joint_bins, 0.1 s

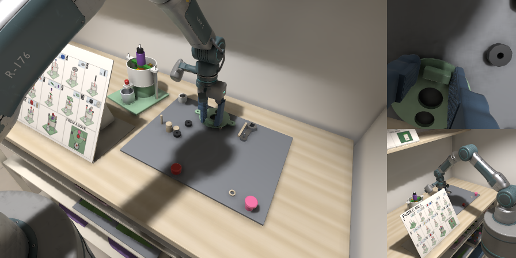R joints 3 52 82 -6 45 -2, 672 -48 29, 0 -7 -100, -6 100 -7, 39. Torso joints 234. Base. Camera 113 -322 546, 64 36 -68, 54 -84 6

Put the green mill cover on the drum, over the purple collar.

128 128 128 128 128 128 64 128 128 128 128
